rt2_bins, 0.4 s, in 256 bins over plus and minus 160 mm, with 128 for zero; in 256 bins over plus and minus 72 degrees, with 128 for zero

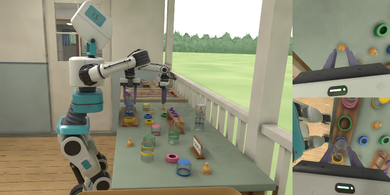R 315 -61 119, 0 0 -100, 99 -11 0, 54. L 634 150 63, 0 0 -100, -53 -85 0, 39. Base. Camera 24 -1574 493, 25 94 -21, 97 -25 2

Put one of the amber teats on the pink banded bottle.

0 125 130 117 128 128 128 151 126 128 101 129 129 127 178 128 128 128
